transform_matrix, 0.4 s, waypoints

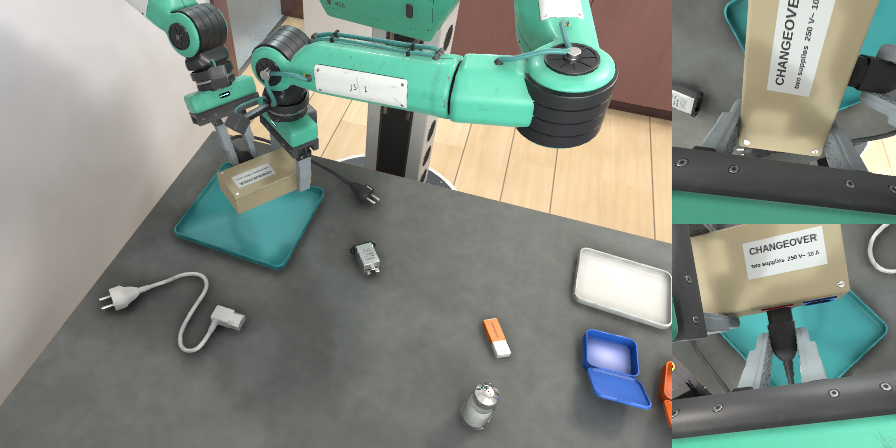R 505 -79 131, 24 41 -88, 86 -51 0, 24. L 493 11 123, 5 1 -100, -50 -86 -4, 72. Camera 1025 367 745, -57 -29 -77, -45 89 0
right matrix: 0.446 0.863 0.237 0.505 0.758 -0.505 0.413 -0.079 0.476 -0.004 -0.880 0.131; gripper: 0.024
left matrix: 0.862 -0.504 0.047 0.493 -0.505 -0.863 0.014 0.011 0.034 -0.036 -0.999 0.123; gripper: 0.072

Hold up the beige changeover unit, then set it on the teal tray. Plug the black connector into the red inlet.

right matrix: 0.441 0.864 0.243 0.505 0.755 -0.504 0.420 -0.078 0.485 -0.002 -0.874 0.133; gripper: 0.000
left matrix: 0.865 -0.501 0.015 0.492 -0.501 -0.866 -0.009 0.010 0.017 0.000 -1.000 0.121; gripper: 0.062
